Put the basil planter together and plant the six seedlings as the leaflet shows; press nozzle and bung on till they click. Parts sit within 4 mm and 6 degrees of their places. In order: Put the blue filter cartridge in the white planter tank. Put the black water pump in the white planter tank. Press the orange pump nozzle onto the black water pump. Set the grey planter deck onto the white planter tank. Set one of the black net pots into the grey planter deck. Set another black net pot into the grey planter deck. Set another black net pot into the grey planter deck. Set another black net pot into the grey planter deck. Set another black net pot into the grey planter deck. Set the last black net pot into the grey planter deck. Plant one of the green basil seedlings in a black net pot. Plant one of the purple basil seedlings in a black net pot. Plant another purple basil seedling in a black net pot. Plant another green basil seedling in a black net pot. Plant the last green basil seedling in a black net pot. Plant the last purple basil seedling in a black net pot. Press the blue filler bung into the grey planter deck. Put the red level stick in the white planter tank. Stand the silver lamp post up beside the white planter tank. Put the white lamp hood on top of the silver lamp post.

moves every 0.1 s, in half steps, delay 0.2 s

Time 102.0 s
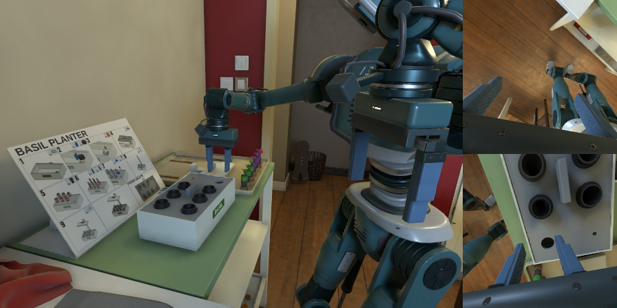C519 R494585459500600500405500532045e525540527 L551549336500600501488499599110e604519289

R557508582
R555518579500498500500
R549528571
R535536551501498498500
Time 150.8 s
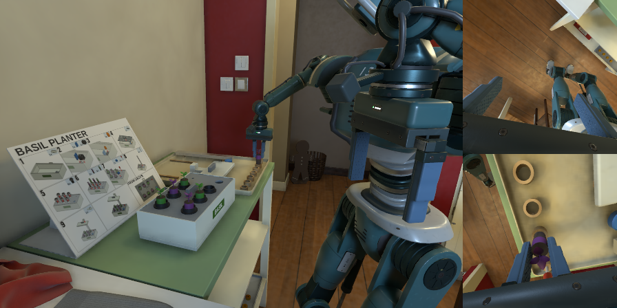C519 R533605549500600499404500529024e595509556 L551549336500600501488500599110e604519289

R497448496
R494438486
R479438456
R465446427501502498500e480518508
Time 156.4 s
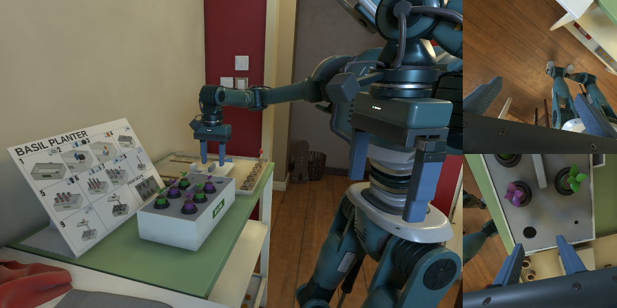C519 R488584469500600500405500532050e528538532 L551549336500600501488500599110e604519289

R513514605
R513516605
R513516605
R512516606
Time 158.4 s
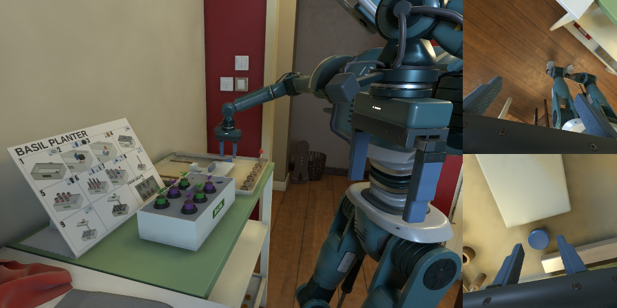C519 R499609561500600500406500533050e568525556 L551549336500600501488500599110e604519289

R501526498
R501532498
R500526500
R500516500500498500500
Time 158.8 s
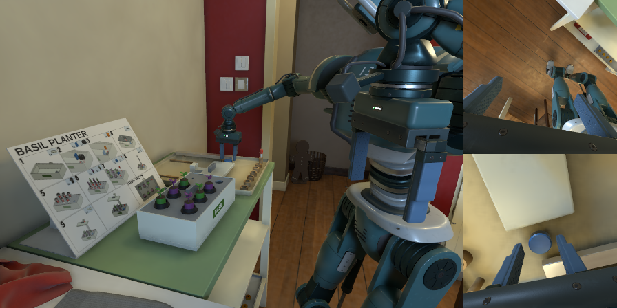C519 R499613561500600500406500533050e567527556 L551549336500600501488500599110e604519289

R500506500
hold
hold
R500500500500500500477
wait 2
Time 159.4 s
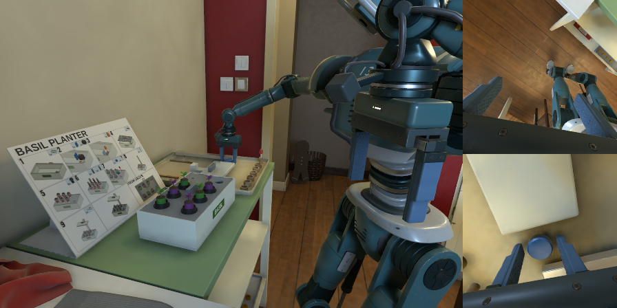C519 R499615561500600500405500533050e566528556 L551549336500600501488500599110e604519289

hold
hold
hold
hold
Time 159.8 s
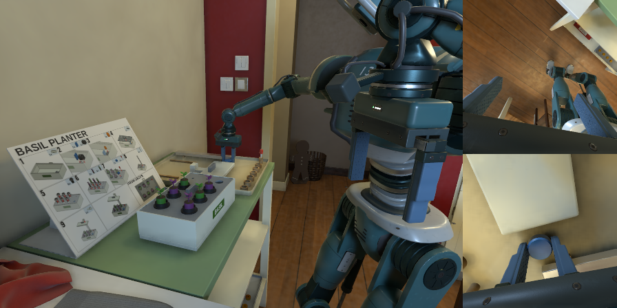C519 R499615561500600500405500533035e566528556 L551549336500600501488500599110e604519289

R500500500500500500490
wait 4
R500474491
R499448479
R495438451
R493442420
R491450402
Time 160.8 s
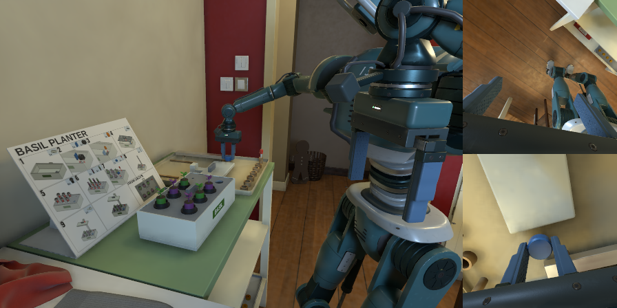C519 R499608558500600500406500533035e568526556 L551549336500600500488500599110e604519289

R493462398
R491470393
R492474391
R490476390e458514490
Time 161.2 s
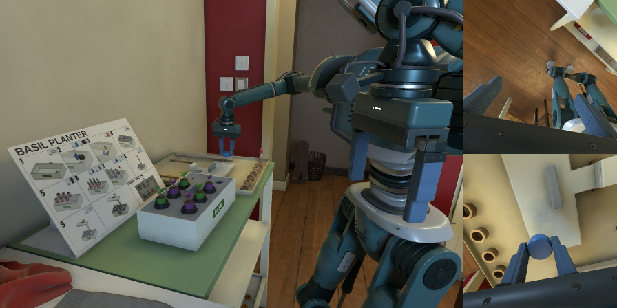C519 R497598537500600500405500533035e568525556 L551549336500600500488500599110e604519289

R490476390e452514485
R490476390e445522480
R494482390
R492482391
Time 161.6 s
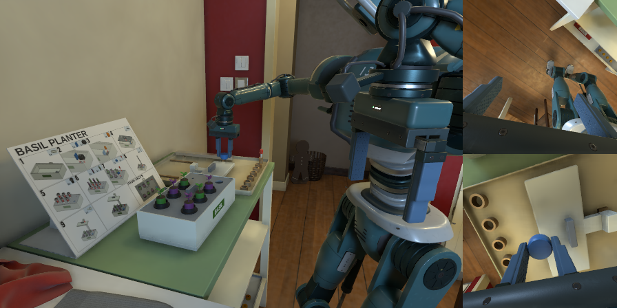C519 R495593513500600501405500532035e560528554 L551549336500600500488500599110e604519289

R491482388
R491486388
R493490389
R493500389498500499500e429522440
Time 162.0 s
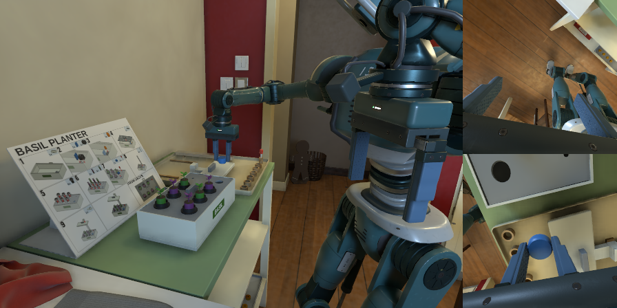C519 R494589490500600501405500532035e546534547 L551549336500600500488500599110e604519289

R493510396
R494526426
R496536458
R499526484
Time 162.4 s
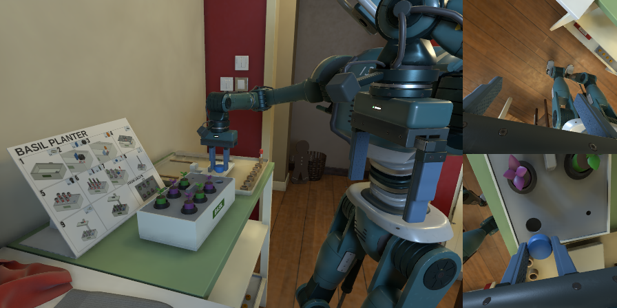C519 R492590467500600501405500532035e531539534 L551549336500600500488500599110e604519289

hold
hold
hold
hold
R500508500
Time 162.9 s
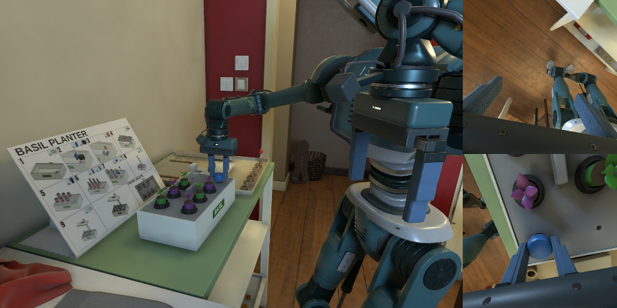C519 R492594464500600500405500532035e528542530 L551549336500600501488500599110e604519289

R500516500
R500518500
R500518500
R500522500
R500526500
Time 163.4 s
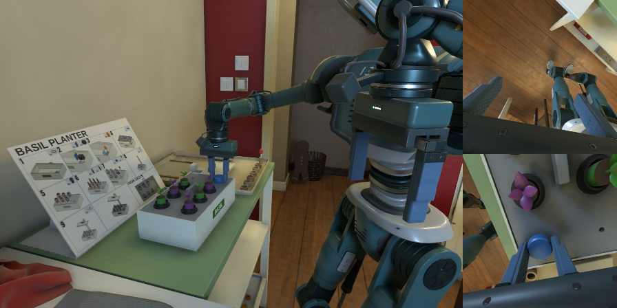C519 R492596464500600500405500532035e528543530 L552549336500600501488500599110e604519289

R499524502
hold
hold
hold
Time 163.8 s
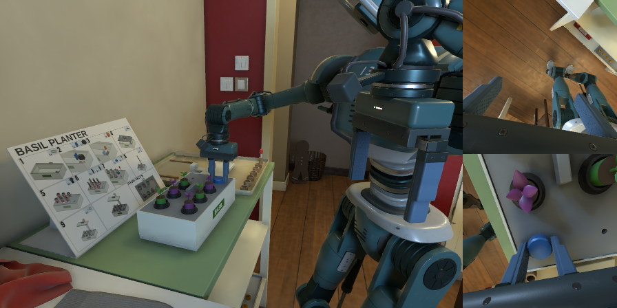C519 R492597464500600500405500532035e528544530 L552549336500600501488499599110e604519289

R500512500
R500506500
R500500500
R500494500
hold
R500494500
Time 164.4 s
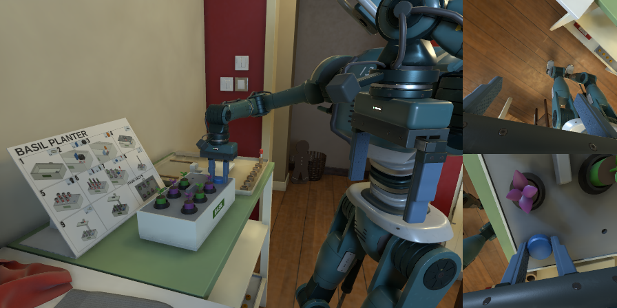C519 R492597464500600501405500532035e528544530 L551549336500600501488500599110e604519289

hold
hold
R500502500
R500504500
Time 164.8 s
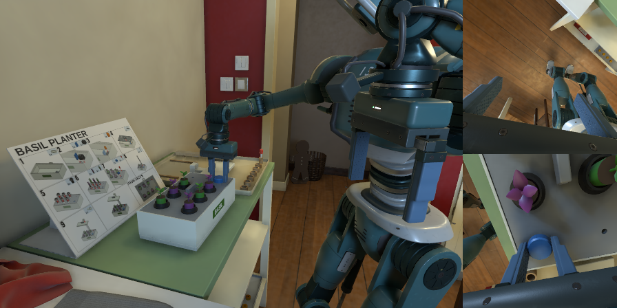C519 R492597464500600501405500532035e528544530 L551549336500600501488500599110e604519289

R500504500
R499502502500502500511
hold
R500502500
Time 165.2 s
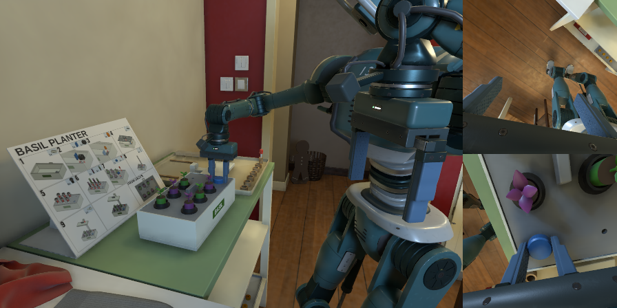C519 R492597464500600500405500532035e529544530 L551549336500600500488500599110e604519289

hold
hold
hold
R501476503
R505452512
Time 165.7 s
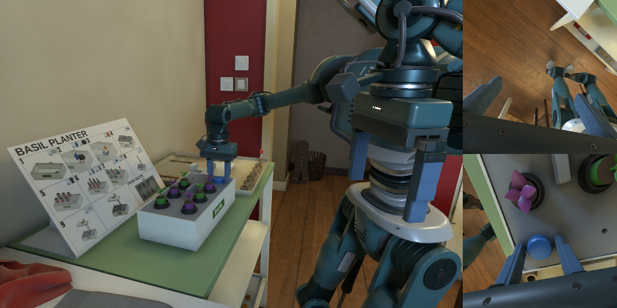C519 R492598464500600500406500533046e529544530 L551549336500600501488500599110e604519289

R521452544
R537470579
R543484597
R546492601500500500485
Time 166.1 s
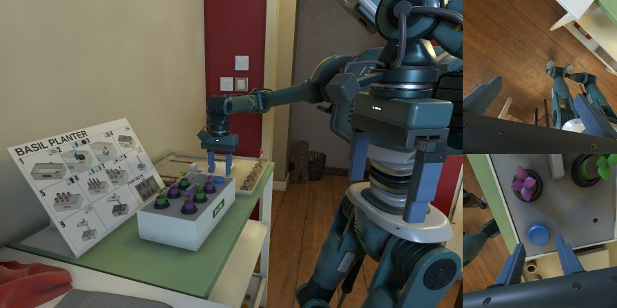C519 R494590468500600500406500533046e531541534 L551549336500600501488499599110e604519289

R546494601
R547496599
R546498601
R546500601
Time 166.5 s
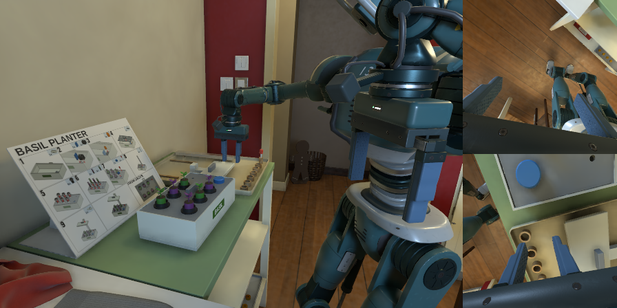C519 R504588489500600500406500533034e550533549 L551549336500600501488499599110e604519289

R546500601
R546500601
R548500602e596448505
R546500601e584458497
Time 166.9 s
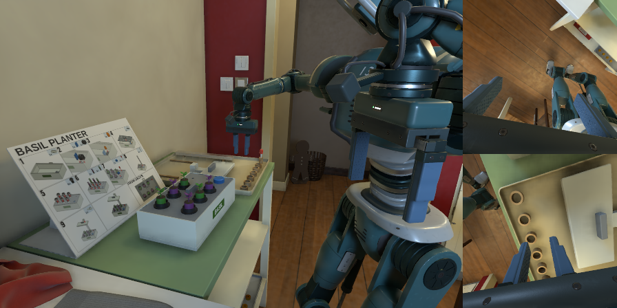C519 R513588511500600499406500533031e571521557 L551549336500600501488499599110e604519289

R546502601
R546504601
R546506601
R546508601
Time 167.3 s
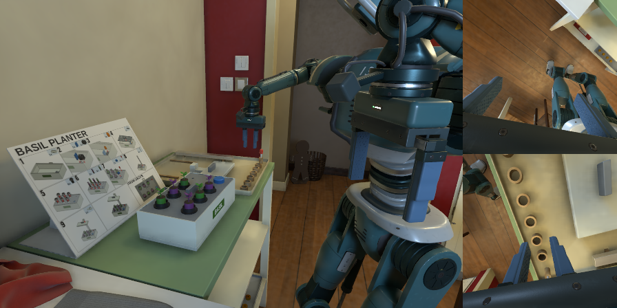C519 R523588532500600499406500534031e591511557 L551549336500600501488500599110e604519289

R545516598
R544526591
R531534567
R519536543
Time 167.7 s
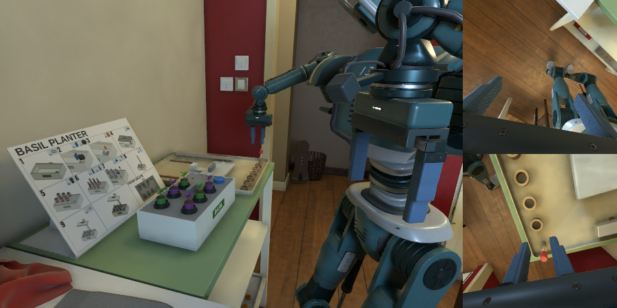C519 R533590553500600498406500534031e601505554 L551549336500600501488499599110e604519289

R508524520
hold
hold
hold
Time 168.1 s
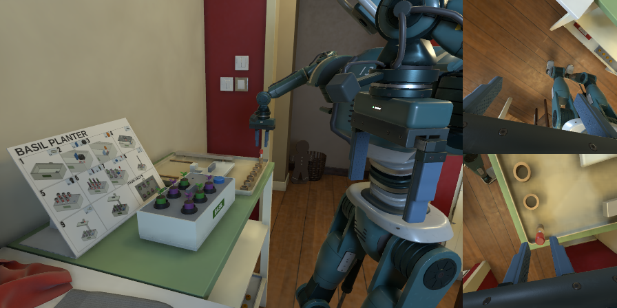C519 R537597564500600498406500534031e602505554 L551549336500600501488500599110e604519289

R499516497501498498500
R499530497
R500536500
R499532502
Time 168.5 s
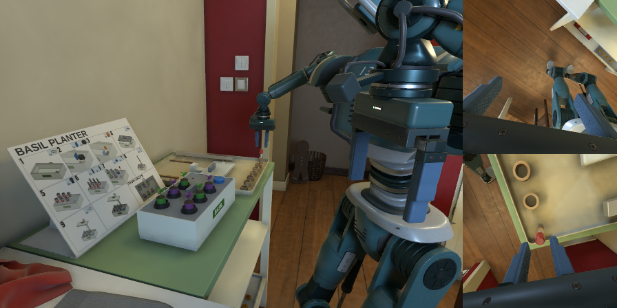C519 R537598564500600499406501533031e601505554 L551549336500600501488500599110e604519289

R500520500e494512504
hold
hold
hold
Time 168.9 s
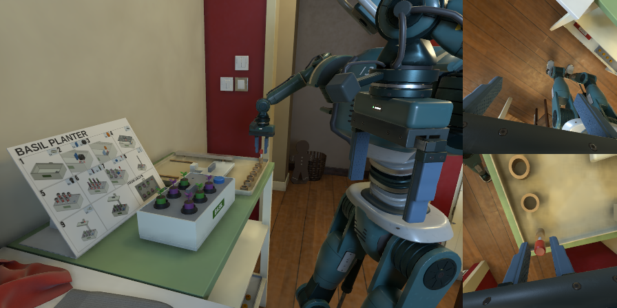C519 R537605564501600499406501533031e598507555 L551549336500600501488500599110e604519289

R500498500500500500470
hold
R500500500
hold
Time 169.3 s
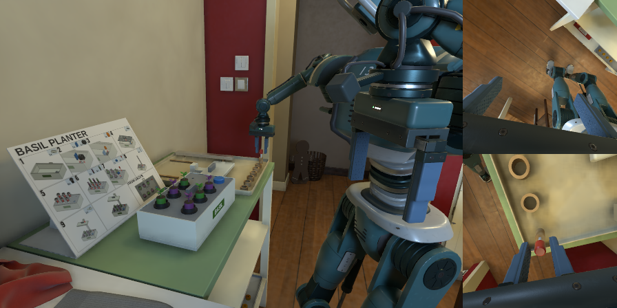C519 R537604564501600499406501533025e599507555 L551549336500600501488500599110e604519289

hold
hold
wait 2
R500484500
R500468500
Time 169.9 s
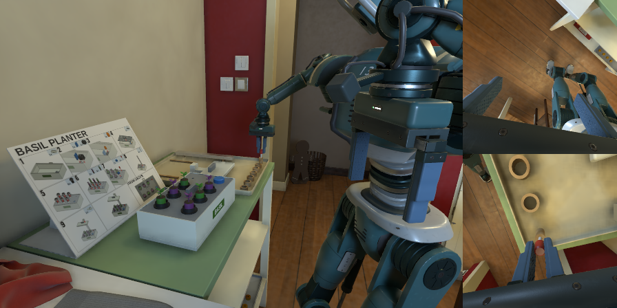C519 R537604564501600499406501533015e599507555 L551549336500600501488500599110e604519289

R500460500
R499456497
R494444490
R482432478
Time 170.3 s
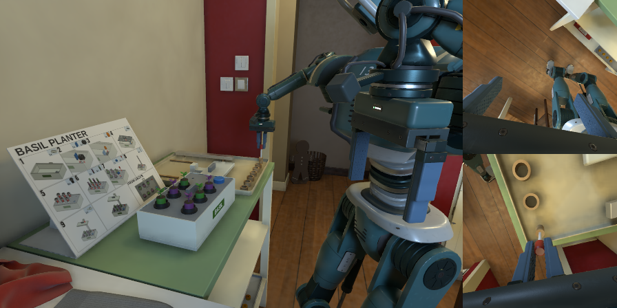C519 R537598564501600499406501533015e601506555 L551549336500600501488500599110e604519289

R463436453
R446450429500500500500
R437468415
R434482412
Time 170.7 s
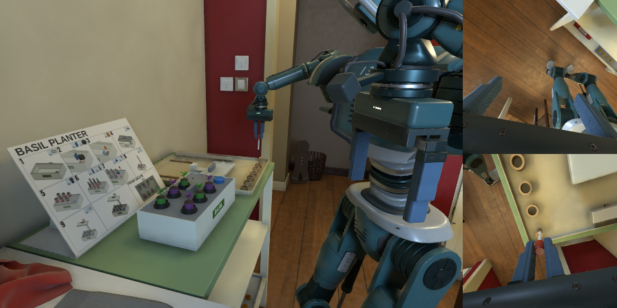C519 R532584556501600499406501533015e603504554 L552549336500600500488500599110e604519289

R434490409
R434494409
R433498411
R434500409499500502500
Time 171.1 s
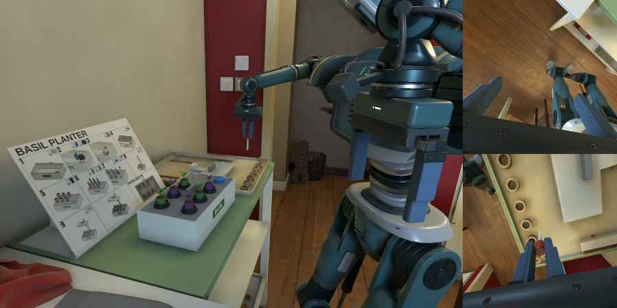C519 R518580538501600500406501533015e591509557 L551549336500600500488500599110e604519289

R433500411
R433500411
R433500411
R434500409e398548463
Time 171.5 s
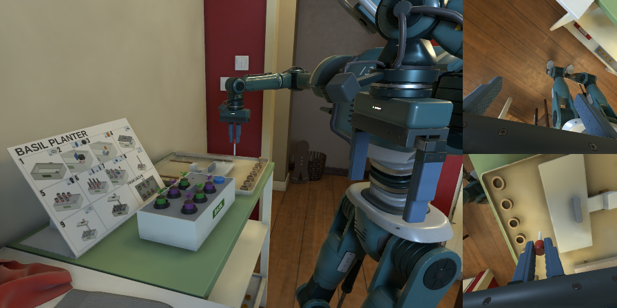C519 R504580518500600500406500533015e571521557 L551549336500600500488500599110e604519289

R434500409
R434500409
R434502412
R434502412
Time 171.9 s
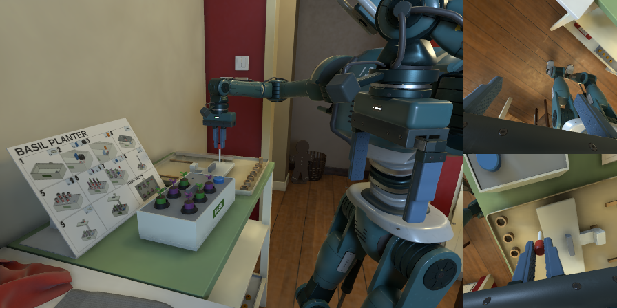C519 R490580499500600500405500533015e549532549 L551549336500600500488500599110e604520289

R434504412
R437506415
R452512431
R467516454
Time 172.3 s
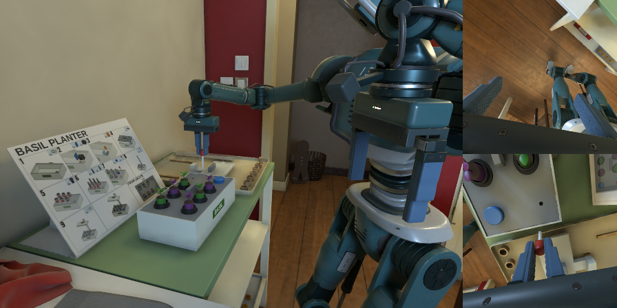C519 R476580480500600501405500532015e530538534 L551549336500600500488500599110e604520289

R483512480
hold
R500500500
hold
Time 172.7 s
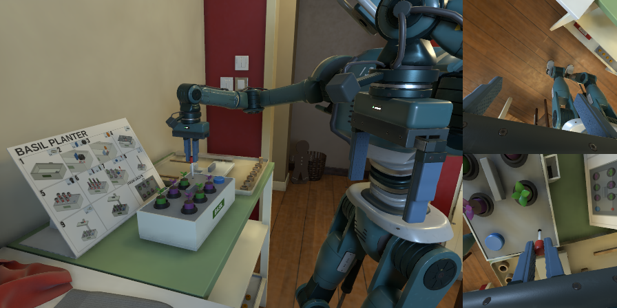C519 R469583472500600501405499532015e522540524 L551549336500600500488500599110e604520289

R500502500
R500510500
R502518501
R502526501
R500530500
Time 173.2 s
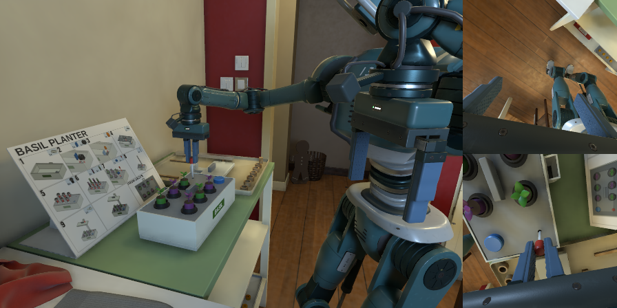C519 R470584472500600501405499532015e522540524 L551549336500600501488500599110e604520289

R500540500
R500544500
R500542500
R500532500e503508499
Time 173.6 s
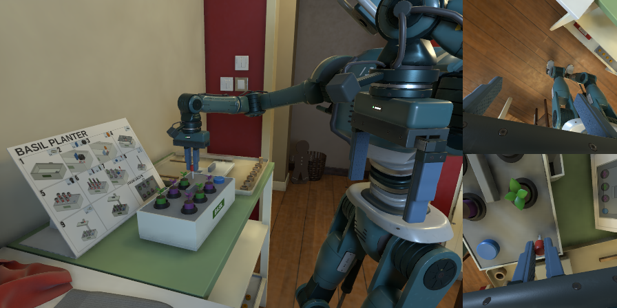C519 R470591472500600501405500532015e523543524 L551549336500600501488500599110e604520289

R500518500
hold
hold
R500502500500502500511
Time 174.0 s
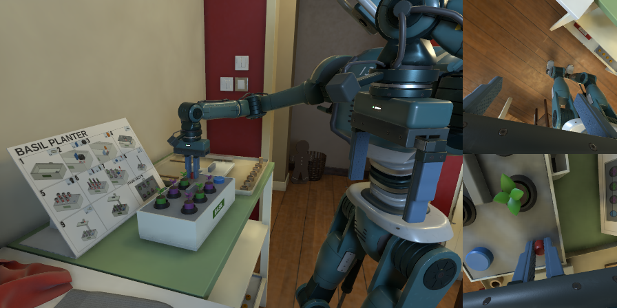C519 R470597472500600501405499532015e524545524 L551549336500600501488500599110e604519289

hold
hold
hold
R500498500
hold
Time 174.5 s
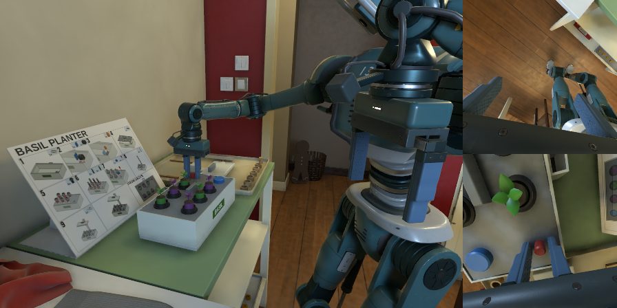C519 R470597472500600501406499533026e524545524 L551549336500600501488500599110e604519289

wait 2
R500476500
R501456507500502500500
R502462537498514504500
R503484571496526507500
R505498589493534510500
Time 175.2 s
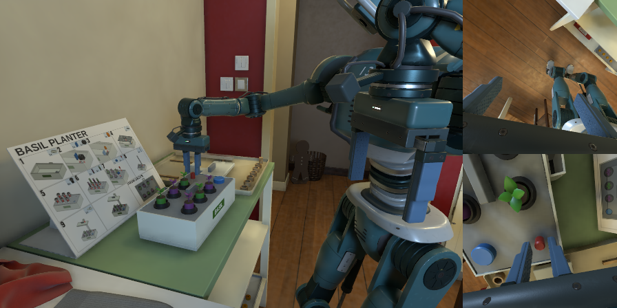C519 R470592472499600501406499534026e524543524 L551549336500600501488500599110e604519289

R506502592493534510511
R504504591496534509500e557484555
R504504591496536509500e556478550
R506506592495536511500
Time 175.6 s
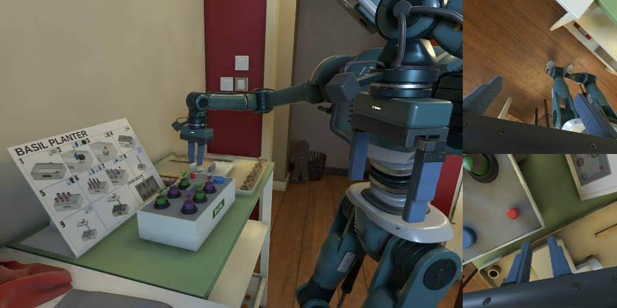C519 R471591492492600497418495556034e537540539 L551549336500600501488500599110e604519289

R505506594495534511500
R505506594496534509500
R505506594496536509500
R505506594496536512500
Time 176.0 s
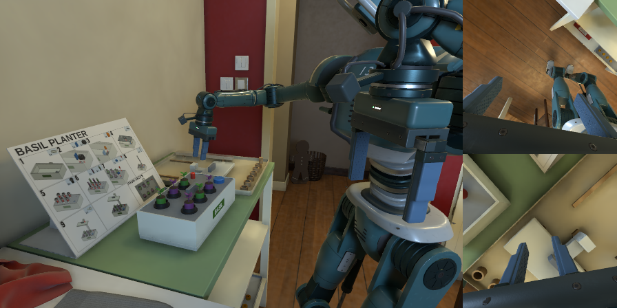C519 R471592509485599496433492574037e546537546 L551549336500600501488500599110e604519289

R505506594496534512500
R506504592495534511500
R503504593496534509500
R505506594496536509500
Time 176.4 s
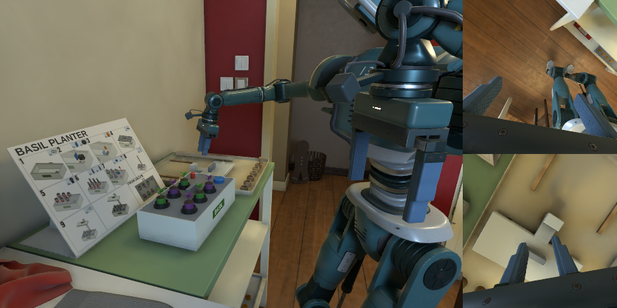C519 R472593529476597498456491589037e557532552 L551549336500600501488499599110e604519289

R507510595495536511500
R507510595495534511500
R506512592496534509500
R506516592496536509500
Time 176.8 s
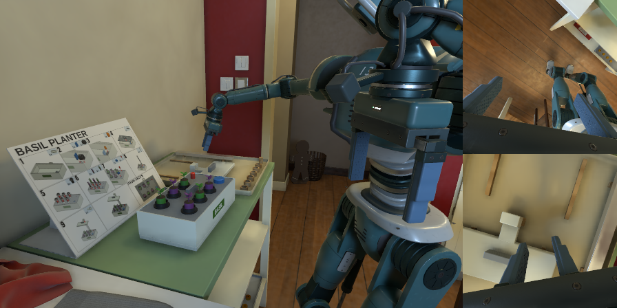C519 R473595549469595501481493598037e564528555 L551549336500600501488499599110e604519289

R506522592495536511500
R506532588496534512500
R506538579497532510500
R504542555496528507500
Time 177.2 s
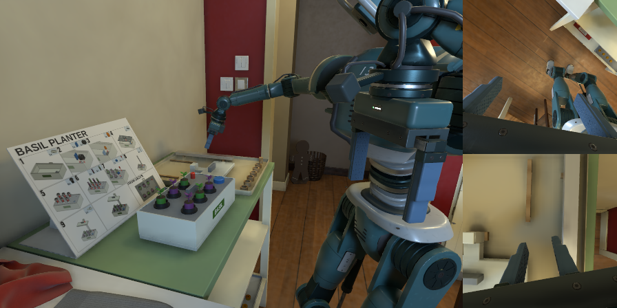C519 R474598569464593506508497600037e566527556 L551549336500600501488499599110e604519289

R503540530497520505500
R501524512498510504500
hold
hold
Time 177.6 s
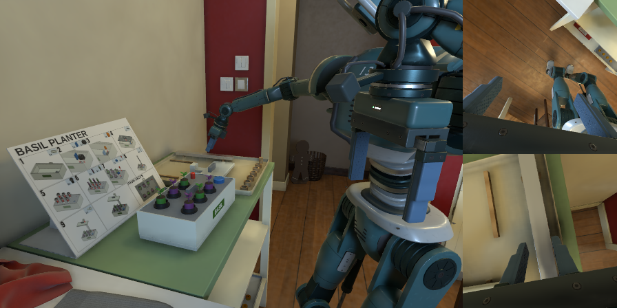C519 R475607582460591511529501596037e564531555 L551549336500600501488500599110e604519289

hold
R500516500
R500530500
R499538497
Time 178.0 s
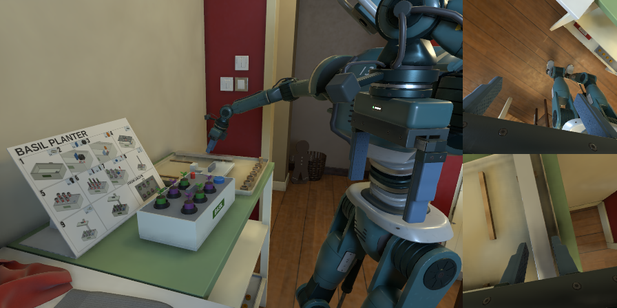C519 R475609582460591511529501596037e564531555 L551549336500600501488500599110e604519289

R500534500
R500522500
hold
hold
